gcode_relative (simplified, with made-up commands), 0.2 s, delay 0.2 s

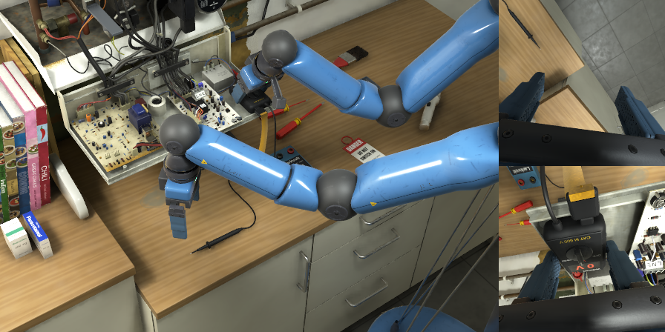R 622 -167 1174, 35 -36 -87, 71 70 0, 62. L 682 216 1152, 0 0 -100, 0 100 0, 94. Camera 377 1169 2312, 13 -69 -72, -98 -19 1

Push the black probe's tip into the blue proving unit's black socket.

T1 G91 G1 X-5.3 Y1.4 Z18.6 A-1.8 B-3.0 C0.1 S51.8
T2 G91 G1 X-1.4 Y-3.9 Z-2.3 A0.2 B-0.4 C1.0 S91.0
